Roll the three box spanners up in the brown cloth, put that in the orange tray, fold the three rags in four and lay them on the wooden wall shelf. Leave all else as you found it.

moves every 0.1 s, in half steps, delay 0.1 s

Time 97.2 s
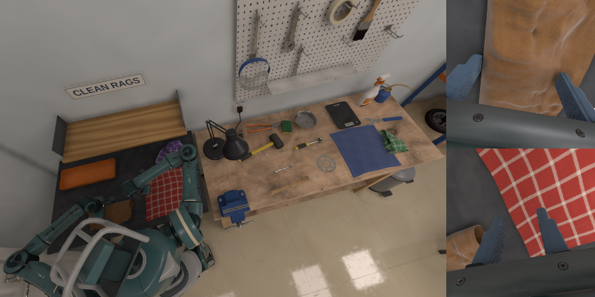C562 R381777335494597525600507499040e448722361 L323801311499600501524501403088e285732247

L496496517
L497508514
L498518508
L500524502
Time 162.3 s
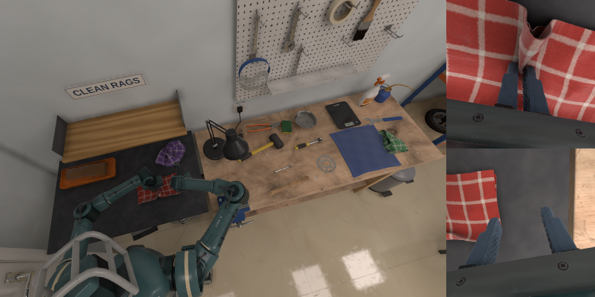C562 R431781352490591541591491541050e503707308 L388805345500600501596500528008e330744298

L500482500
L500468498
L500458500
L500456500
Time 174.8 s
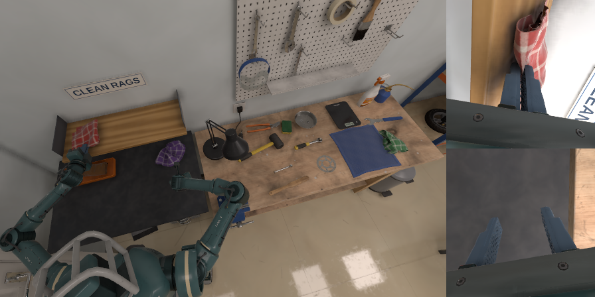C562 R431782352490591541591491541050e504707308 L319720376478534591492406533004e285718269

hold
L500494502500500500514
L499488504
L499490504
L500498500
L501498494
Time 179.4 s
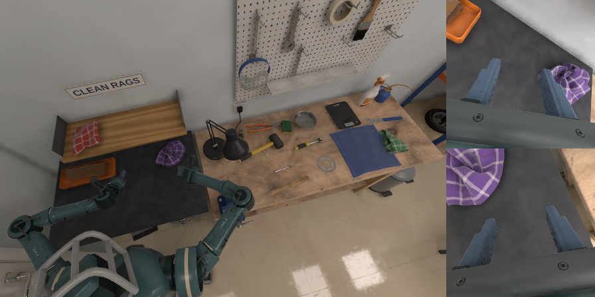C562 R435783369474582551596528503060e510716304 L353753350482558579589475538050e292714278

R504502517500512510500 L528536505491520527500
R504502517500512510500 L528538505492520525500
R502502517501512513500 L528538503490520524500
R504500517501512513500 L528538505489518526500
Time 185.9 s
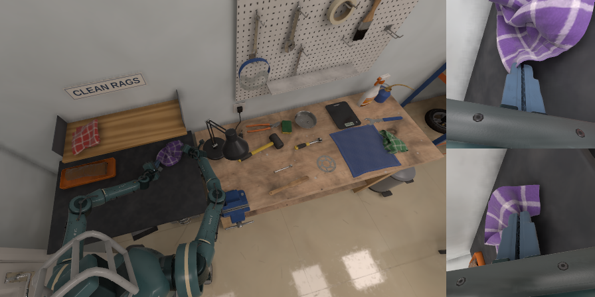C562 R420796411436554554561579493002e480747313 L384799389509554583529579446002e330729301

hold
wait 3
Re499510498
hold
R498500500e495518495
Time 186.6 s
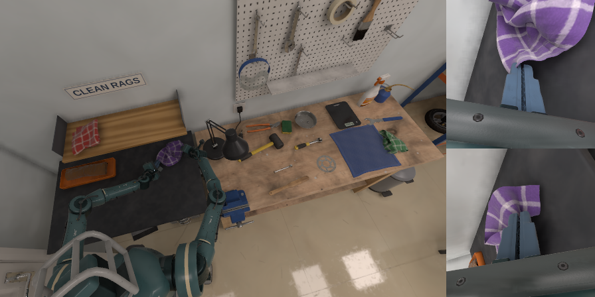C562 R420796411436554554561579493002e480748313 L384799389509554583529579446002e330729301

R500498498498502500500e498518491 L498498500
R500498492498506501500e515512491 L495496495499498498500
R501492486497512503500e535502490 L492492490499494496500
R499490471495520505500 L488488483498490493500
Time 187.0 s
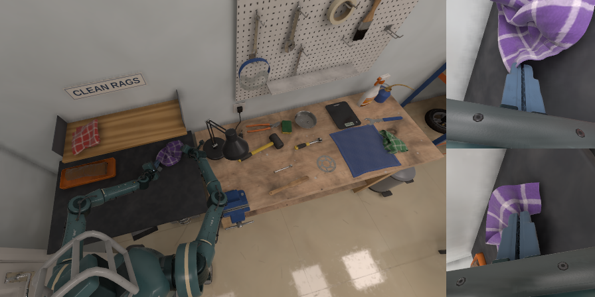C562 R420795410438555556561579490002e481751311 L383798388509555583530578446002e330729301

R497486462492524506500 L485484478498486491500
R496486460492524508500e550460498 L481482477498486491500
R497490462490522508500e538466497 L483484479496488491500
R496492460488522507500e530490489 L482484481497486489500
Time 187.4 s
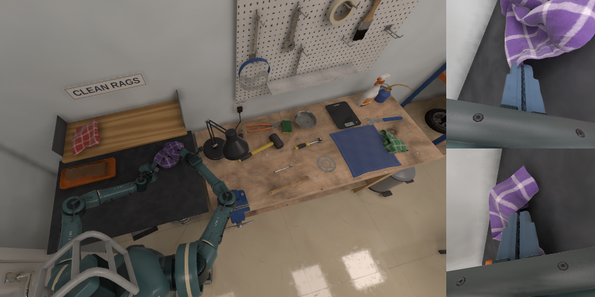C562 R420793402446555563555580477002e492746309 L380794383504556583540575447002e325727300

R497488456490528508500e525516482 L481482477497484489500
R499484454490532508500 L478480474497484489500
R501482455490532508500 L478480472497484489500
R500482457490530508500 L480478472496486491500e476480490
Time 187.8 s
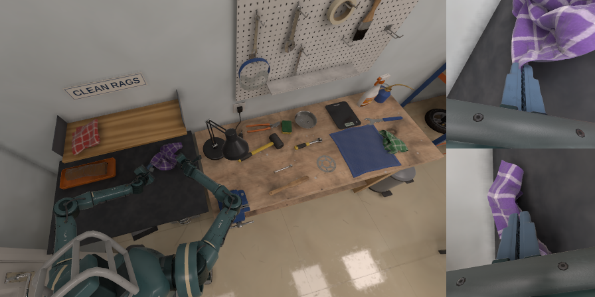C562 R419790391458558570542580458002e499749305 L375790377499558581553569451002e318724297

R498480458490526508500 L481476470495490495500e476472490
R497474456488520505500 L482472465492496498500
R495470455486516505500 L483468461489500501500
R492464457486512505500 L484464459491504504500
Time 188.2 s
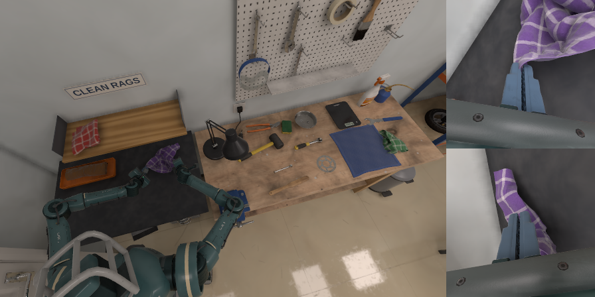C562 R419785382466562571532578447002e500751303 L371785371497562579557566451002e314719296

R490464456485508502500 L484464457490508508500
R490462456485506502500 L484464455487510509500
R490462456487506503500 L486462455487510509500
R492462457487506503500 L486462455488510507500
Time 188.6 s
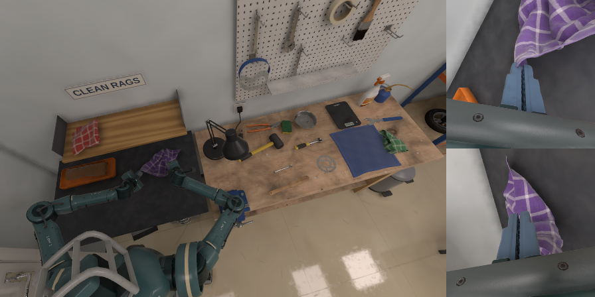C562 R417777373469568566526573437002e501748304 L368776361498568573550564442002e307711291

R490462456485506502500 L484462455488510507500e480456474
R490460458485506502500 L484460457488510507500
R491460461487504503500 L487458460488508507500
R492456465489504503500 L490456465490508506500
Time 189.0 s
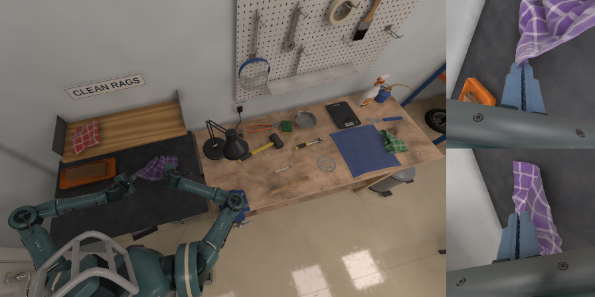C562 R415767362470574560521566428002e500744306 L364766350499575567540561432002e300699283

R494452467489504501500 L491450469491506504500
R495448472490504500500 L493448471491504502500
R494446474490502500500 L492446473492504500500
R494446474490502500500 L494446474490504500500e489468470
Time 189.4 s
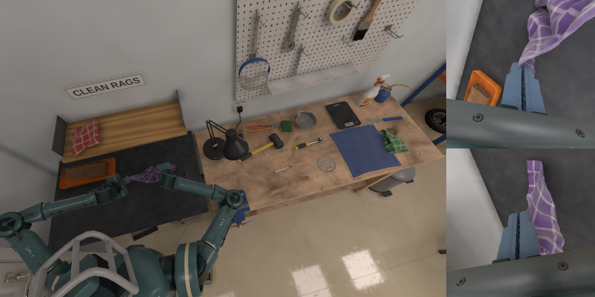C562 R414757356472578555519561423002e498740309 L362757344500578563536558427002e298694278

R494446474490502500500 L494446474490504500500e491468471
R494446474490502500500 L494446474492504500500e489474470
R494446476490504500500 L494446474492504500500
R494446476490504500500 L494446476492504500500
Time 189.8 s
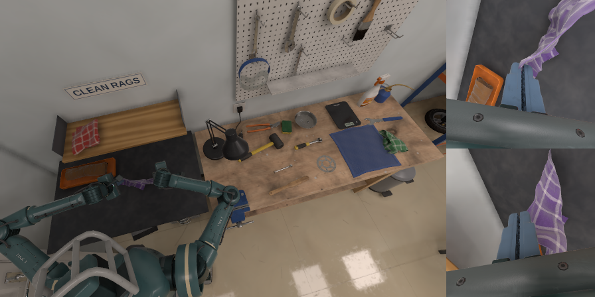C562 R412743350473583549517555418002e493732313 L361743337502582557534553422002e294687270

R494446474490502500500 L492446475492504500500
R496446474490502500500e489452510 L492446473492504500500
R494446474490502500500e494434507 L494446474492504500500
R494446474490502500500e498430501 L494446474491504502500e499490487
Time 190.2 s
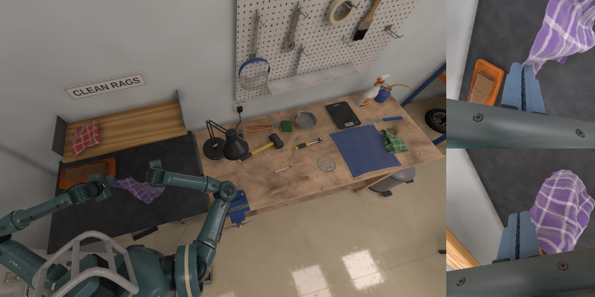C562 R411731344474586544516548414002e490721315 L359731331504586551531548418002e292683265

R496448474490502500500e498436500 L494448476491504502500e501482480
R497458481492502500500e497448497 L495458480492504500500
R497470487496502501500e499460496 L497470487
R498484493 L498484493498500500500
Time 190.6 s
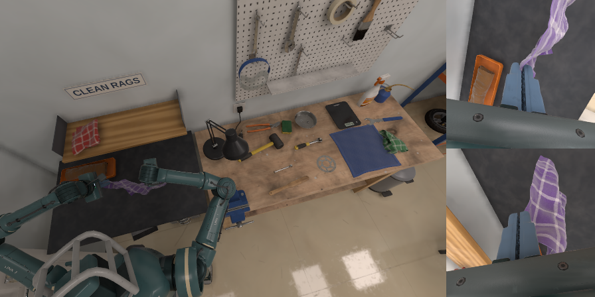C562 R410722340474588539515544411002e490711315 L358722327505588547529544415002e292681262

R499496498498500501500 L499494498498500500500
R500500500
hold
hold
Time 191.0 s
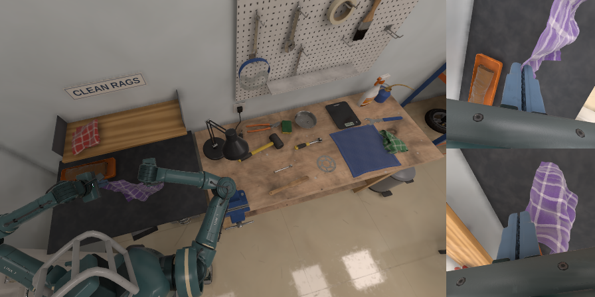C562 R410721339474589538514543411002e490708314 L358721327505589546529543414002e292680261

hold
R500500500
hold
hold
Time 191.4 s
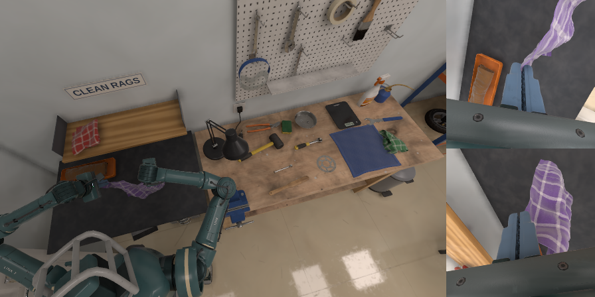C562 R410721339474589538514543411002e490708314 L358721327505588546529543415002e292680261

hold
hold
hold
hold
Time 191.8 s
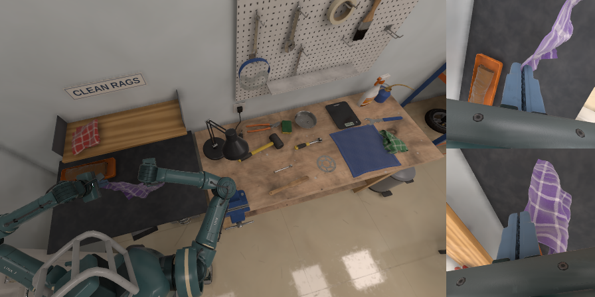C562 R410721339474589538514543411002e490708314 L358721327505588546529543415002e292680261

hold
hold
hold
hold
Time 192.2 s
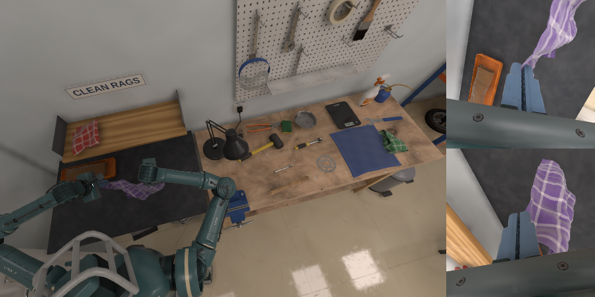C562 R410721339474589538514543411002e490708314 L358721327505588546529543415002e292680261

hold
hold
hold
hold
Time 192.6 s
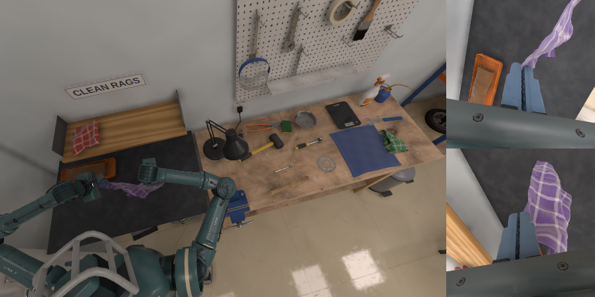C562 R410721339474589538514543411002e490708314 L358721327505588546529543415002e292680261

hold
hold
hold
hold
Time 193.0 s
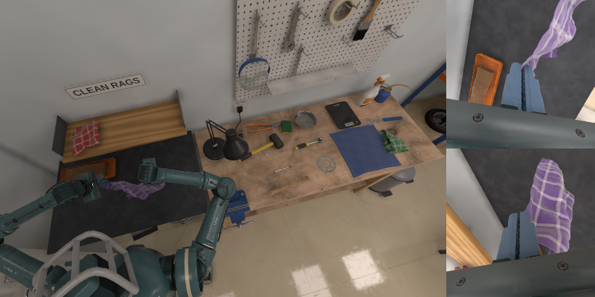C562 R410721339474589538514543411002e490708314 L358721327505588546529543415002e292680261

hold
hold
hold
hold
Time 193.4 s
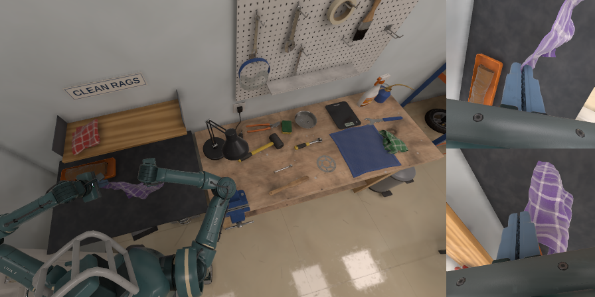C562 R410721339474589538514543411002e490708314 L358721327505588546529543415002e292680261

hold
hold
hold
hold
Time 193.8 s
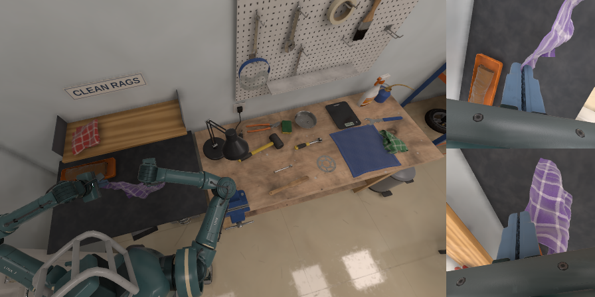C562 R410721339474589538514543411002e490708314 L358721327505588546529543415002e292680261

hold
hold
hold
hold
R500502498500500498500 L500502498
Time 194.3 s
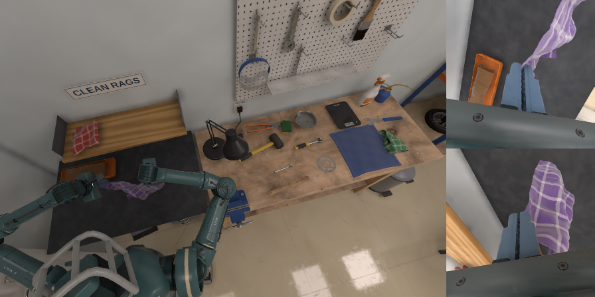C562 R410721339474589538514543411002e490708314 L358721327505588546529543415002e292680261

R502502499 L497504497
R505504497499500498500 L493506494498500501500
R507508496 L492508492496500501500
R507512496497500497500 L492510490495500503500
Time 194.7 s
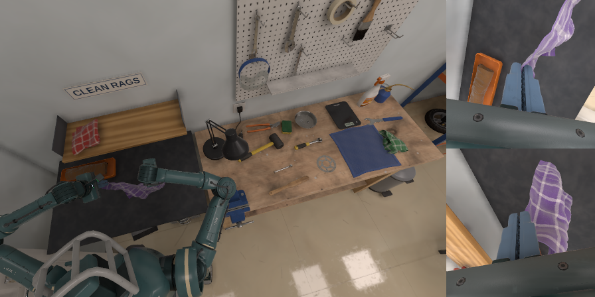C562 R410722339475589538515543411002e490708314 L357722326504589546529543414002e292681260

R507510496497500495500 L490512489
R507510496 L490510491498502501500
R505508495499500498500 L492508492496502501500
R505506495499500498500e505494497 L494506492
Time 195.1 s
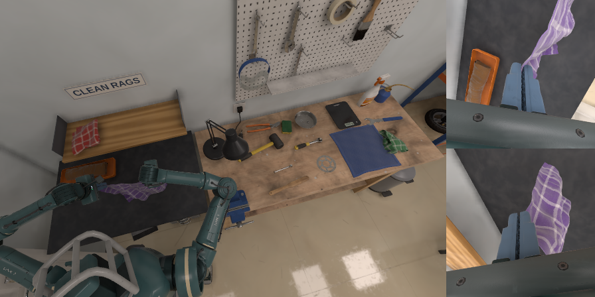C562 R412724338477590537516541410002e491709314 L355724324503590544527541413002e290682259

R503504497e507488496 L497506497
R500502498
hold
L500500500
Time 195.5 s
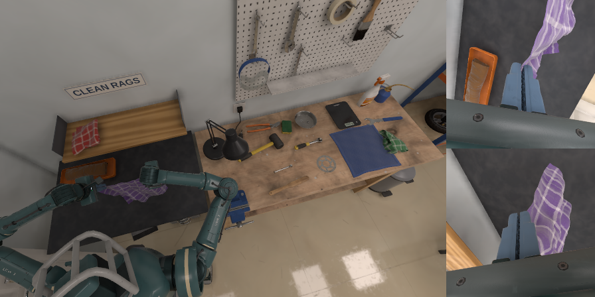C562 R413725337478590537516541410002e492708314 L354725323503590543527540413002e290682259

hold
hold
hold
hold
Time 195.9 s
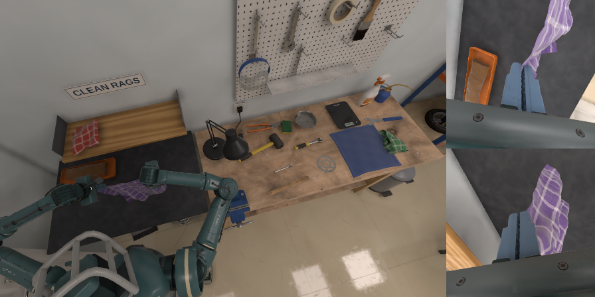C562 R413725337478590537516540410002e492708314 L354725323503590543527540413002e289682259

hold
hold
hold
hold
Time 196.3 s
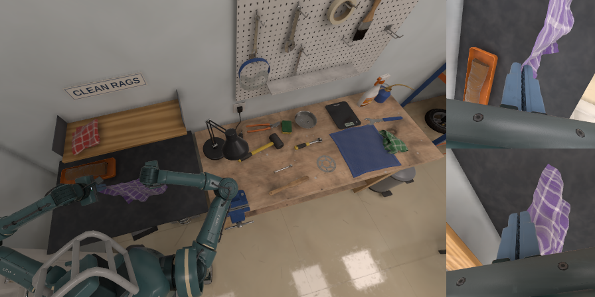C562 R413725337478590537516540410002e492708314 L354725323503590543527540413002e289682259

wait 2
R501506496498500500500 L501506496498500500500
R502514492494500499500 L502512490494500500500
R505524487490498498500 L502524484490500500500
R507532479488498497500 L505532479488502497500
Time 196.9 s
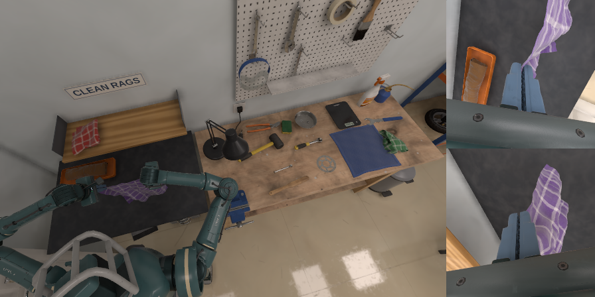C562 R413726336478591535517539409002e492708314 L354726322503591541527539412002e289683259

R508538475486498497500 L506538475486502497500
R506540477484498496500 L504538474486502497500
R504540483486498497500 L502538482486502497500
R502538492490498498500 L502538492488502497500
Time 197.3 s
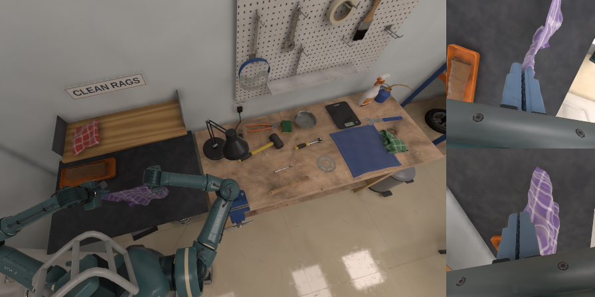C562 R414734332480595526519529406002e494712313 L355734317505595532527530408002e288686260

R499538504492500498500 L499538504e500508508
R499538514 L497538514496500499500
R497536522 L493536521498500500500
R493534527 L491534527
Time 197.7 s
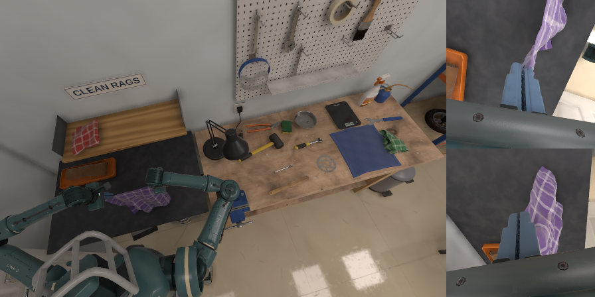C562 R414743332482596520520524405002e494717314 L355742317507596526527524407002e288688262

R492532531502500500500 L493532529502500500500
R492530533504500499500 L490530531504500501500
R492528533504500501500 L490528532503500503500
R492526533504500501500 L489528534503498503500
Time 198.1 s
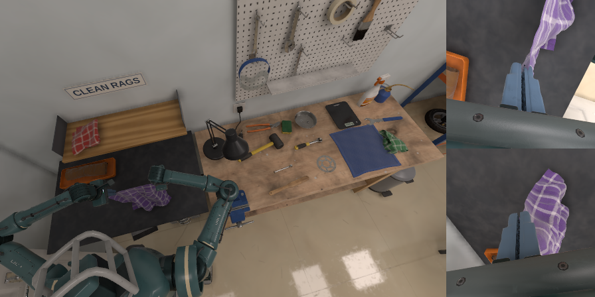C562 R413750339482596521520525405002e493720314 L354749324507596528526525407002e288691265

R491528535504500501500 L491528535504498501500
R491528535504500499500 L491528535504500501500e507506514
R491526535506502500500 L489526534503500503500
R491526535 L491526535505500503500
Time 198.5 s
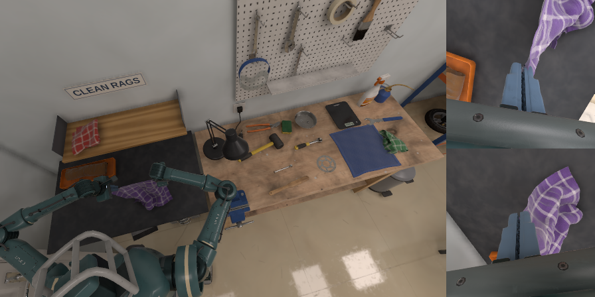C562 R411756346482595524520527406002e491723315 L352756331505595530527528408002e290694269

R491528535504500501500 L491528535
R491528535504500501500 L489528534504500501500
R491528535506500501500 L491526535506500501500
R491528535506500501500 L492528533
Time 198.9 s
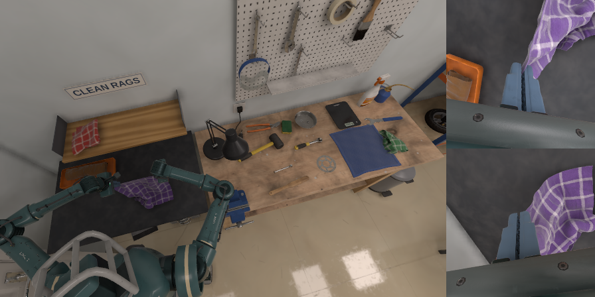C562 R409762354482594527519531407002e489726315 L350762339504594533527531409002e291696273

R493528535506502500500 L492528533503500503500
R491526535506502500500 L489528534505498503500
R490526532506500501500 L489528534506498501500e511508515
R492528533506500501500 L489528534506500501500
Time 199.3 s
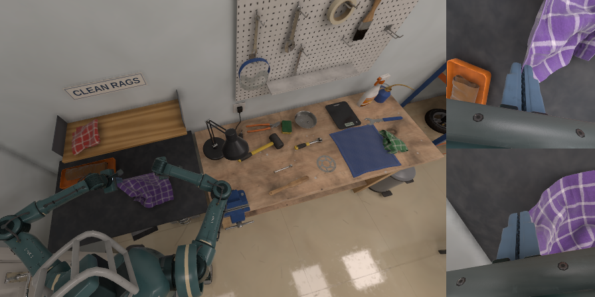C562 R407768362482593532518535408002e486729316 L348768347502593536526534410002e294699276

R493528535 L491526535506500501500
R491528535506500501500 L492528533505500503500
R491528535506502500500 L489526534505500503500
R491526535506502500500 L492526533506500501500
